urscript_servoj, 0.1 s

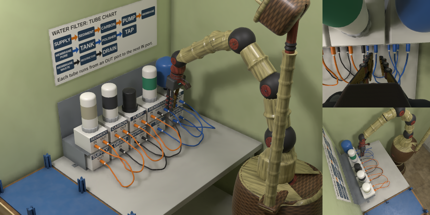R joints 12 15 26 84 1 45 -5, 670 -135 175, 17 -2 -99, -14 -99 0, 20. Torso joints 225. Camera -545 1661 1418, 50 -70 -50, -81 -58 0
servoj([0.2160, 0.2641, 0.4510, 1.4608, 0.0203, 0.7926, -0.0866])
rq_move(216)
set_torso([0.225])

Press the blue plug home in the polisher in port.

servoj([0.2197, 0.1697, 0.4448, 1.5281, 0.0200, 0.8290, -0.0896])
rq_move(197)
